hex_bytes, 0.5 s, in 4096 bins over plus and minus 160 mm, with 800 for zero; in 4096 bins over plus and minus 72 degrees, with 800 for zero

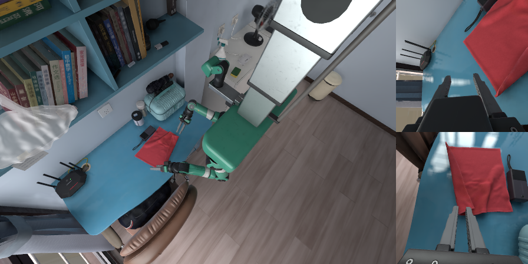R -38 1251 587, -36 81 -46, -81 -3 58, 15. L -186 1241 311, -80 59 14, 58 68 45, 48. Base. Camera 2092, 8 90 43, 100 -8 0

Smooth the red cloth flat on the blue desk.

873A0C93A8857F07B2DFC8C05FD8A287184767E481800800800
